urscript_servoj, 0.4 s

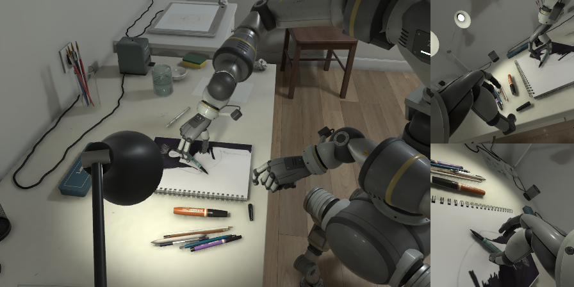R joints 43 74 -48 109 40 -44 47, 572 -369 51, 0 0 -100, 100 0 0, 44, tips 13 12 105, 20 69 105, 5 67 105, -9 34 53, -18 33 48. L joints 85 24 -96 116 16 -58 80, 536 -108 111, 11 -27 -96, -83 51 -24, 40, tips 13 -3 98, 13 -75 98, 5 -36 62, -8 -34 56, -18 -33 50. Torso joints 190. Camera 1019 331 725, -47 -64 -61, -81 59 0
servoj([0.7520, 1.2964, -0.8366, 1.8983, 0.7027, -0.7620, 0.8146]) # right
rq_move(117) # right
set_thumb([0.013, 0.012, 0.105]) # right
set_index([0.020, 0.069, 0.105]) # right
set_middle([0.005, 0.067, 0.105]) # right
set_ring([-0.009, 0.034, 0.053]) # right
set_little([-0.018, 0.033, 0.048]) # right
servoj([1.4889, 0.4266, -1.6691, 2.0270, 0.2803, -1.0197, 1.3932]) # left
rq_move(128) # left
set_thumb([0.013, -0.003, 0.098]) # left
set_index([0.013, -0.075, 0.098]) # left
set_middle([0.005, -0.036, 0.062]) # left
set_ring([-0.008, -0.034, 0.056]) # left
set_little([-0.018, -0.033, 0.050]) # left
set_torso([0.190])

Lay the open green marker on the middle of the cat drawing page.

servoj([0.6642, 1.4956, -0.7823, 2.0896, 0.4837, -0.7242, 1.0652]) # right
rq_move(65) # right
set_thumb([0.013, 0.003, 0.105]) # right
set_index([0.020, 0.075, 0.106]) # right
set_middle([0.005, 0.076, 0.105]) # right
set_ring([-0.009, 0.034, 0.055]) # right
set_little([-0.018, 0.033, 0.049]) # right
servoj([1.4693, 0.4559, -1.6675, 2.1467, 0.1337, -1.1438, 1.4295]) # left
set_thumb([0.013, -0.004, 0.097]) # left
set_index([0.013, -0.075, 0.099]) # left
set_middle([0.005, -0.037, 0.061]) # left
